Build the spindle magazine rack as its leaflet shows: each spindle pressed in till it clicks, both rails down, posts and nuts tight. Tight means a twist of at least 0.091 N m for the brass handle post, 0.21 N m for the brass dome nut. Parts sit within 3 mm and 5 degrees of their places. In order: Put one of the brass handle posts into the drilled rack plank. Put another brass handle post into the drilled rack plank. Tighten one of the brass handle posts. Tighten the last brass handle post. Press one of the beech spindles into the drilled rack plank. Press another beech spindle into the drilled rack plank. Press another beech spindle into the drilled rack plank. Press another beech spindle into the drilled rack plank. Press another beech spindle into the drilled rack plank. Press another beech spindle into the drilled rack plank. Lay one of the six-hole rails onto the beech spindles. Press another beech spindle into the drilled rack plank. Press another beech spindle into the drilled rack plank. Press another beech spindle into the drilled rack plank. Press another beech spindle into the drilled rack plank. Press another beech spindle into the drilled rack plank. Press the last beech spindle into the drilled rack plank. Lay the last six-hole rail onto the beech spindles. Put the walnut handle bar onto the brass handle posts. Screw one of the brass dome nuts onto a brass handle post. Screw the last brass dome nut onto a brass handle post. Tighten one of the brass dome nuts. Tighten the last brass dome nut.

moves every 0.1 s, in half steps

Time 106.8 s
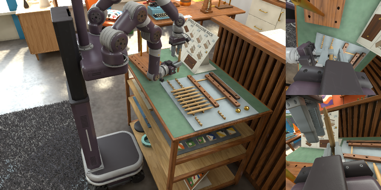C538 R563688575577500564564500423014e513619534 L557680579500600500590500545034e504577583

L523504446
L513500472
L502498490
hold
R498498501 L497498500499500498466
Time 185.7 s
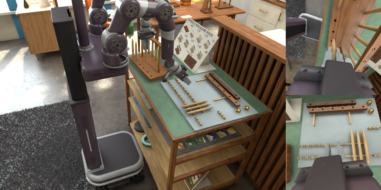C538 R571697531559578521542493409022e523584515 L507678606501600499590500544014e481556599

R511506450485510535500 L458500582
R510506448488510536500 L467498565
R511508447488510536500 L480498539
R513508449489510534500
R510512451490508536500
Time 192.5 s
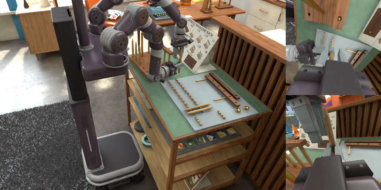C538 R564688572578500562562500422014e516619534 L560680575500600500590500544034e506577581

L525502444
L512502470
L502500490
hold
L497498500500502497466
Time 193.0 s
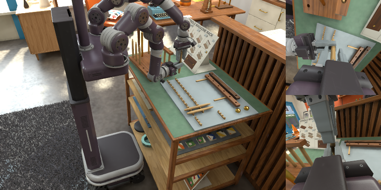C538 R564688572578500562562500422014e516619534 L562681569500600500590500544033e507580577

L497498500
L497498500500500500500
hold
R499498498500500500520
hold
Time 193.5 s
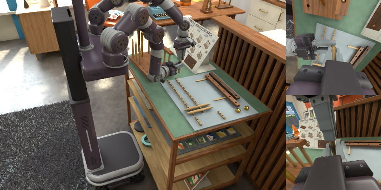C538 R564688572578500562562500422033e516619534 L562681569500600500590500544014e507580577

hold
hold
R493498498
R473498483
R456500464498500501500 L495498504
R469502458492504506500 L483498527
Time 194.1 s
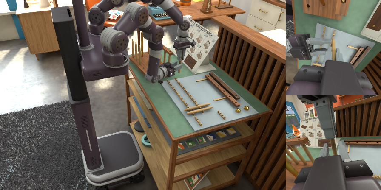C538 R560688568578500562562500422034e515619533 L562681569500600500590500544014e507580577

R496506460486508511500 L466496550
R515510458481510518500 L440490563
R520512451478512523500 L418486561
R520512445474514526500 L398486539
R517510445474514526500 L388490513
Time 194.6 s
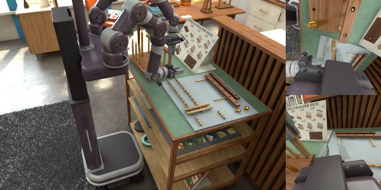C538 R562691556581524553555496417034e518608528 L546679583501600500590499544014e499568584

R519510444476514527500 L382496500
R519512444477514529500 L383498499
R519512444478512530500 L391500518
R517510445478512530488 L403500545
R516510443479512532500 L418500574
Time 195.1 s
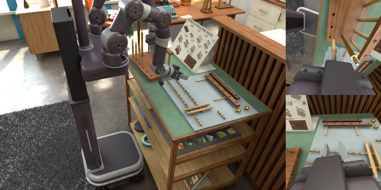C538 R568694542576553536548491412021e522594521 L518678587501600500590499544014e486558587

R515510445479512532500 L437500591
R516510443481512533500 L453500589
R515510445483512534500 L465498572
R513508443483512534500 L480498542
R514508440485512535500
